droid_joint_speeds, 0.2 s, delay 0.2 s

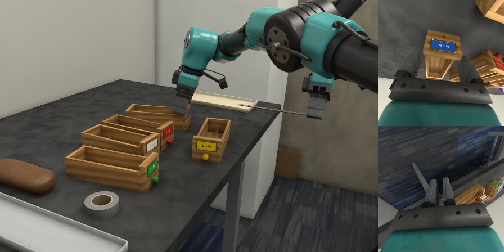R joints 2 34 116 11 38 -26, 497 -228 870, -12 46 -88, -24 85 47, 12. L joints -25 82 36 -33 67 71, 840 -68 848, 20 13 -97, -56 83 0, 82. Camera 164 651 1163, 62 -69 -36, -74 -68 3

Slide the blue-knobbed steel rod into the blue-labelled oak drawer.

[0.10, 0.09, -0.15, 0.41, 0.31, -0.40, 0.99, 0.02, 0.05, 0.00, -0.02, -0.04, 0.04, 0.13]
